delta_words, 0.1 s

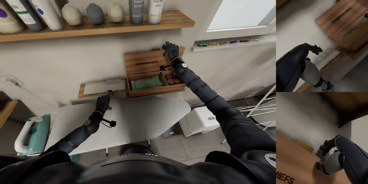R 187 364 622, -16 51 84, -10 -86 50, 23, tips 15 28 124, 24 66 126, 6 66 125, -10 41 65, -21 39 59. L -184 557 328, 10 77 63, -13 64 -76, 96, tips 15 11 123, 24 -106 124, 6 -105 125, -10 -41 66, -21 -39 60. Base. Head 0 54. Camera 1602, 0 81 58, 100 0 0

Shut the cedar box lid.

R up 1 away 2 tipaway 1 open 1t500500500i500500500r500500500l500500500 L left 2 down 2 near 2 tipaway 0t500500500i500500501m500499500r500500500l500500500 B500500500
